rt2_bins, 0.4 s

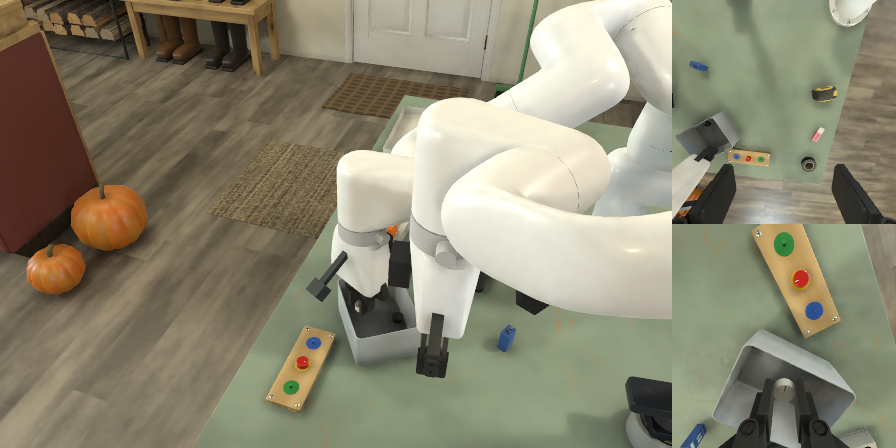R 499 -90 121, 1 1 -100, 81 -58 0, 21. L 367 138 333, 0 0 -100, 0 100 0, 89. Camera 369 558 841, 19 -74 -64, -97 -23 -3

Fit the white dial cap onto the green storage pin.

0 171 187 139 128 128 128 221 128 128 128 128 128 128 0
